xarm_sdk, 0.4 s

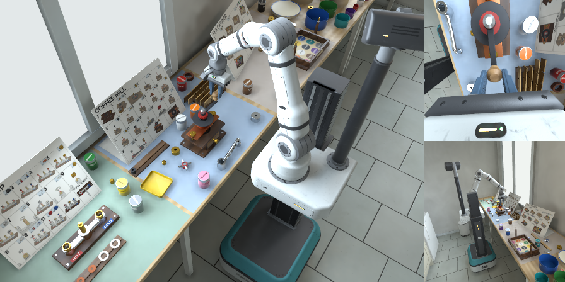R -58 -436 221, 7 0 -100, -1 -100 0, 30. Base. Camera 944 245 1410, -51 -36 -78, -57 82 0
arm.set_servo_cartesian([-57.8, -436.4, 220.7, -179.9, -4.1, -0.7])
arm.set_gripper_position(235)
base.move(0.0, 0.0, 0.0)

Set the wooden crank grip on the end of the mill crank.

arm.set_servo_cartesian([-57.5, -433.7, 218.4, -180.0, -4.1, -0.7])
arm.set_gripper_position(0)
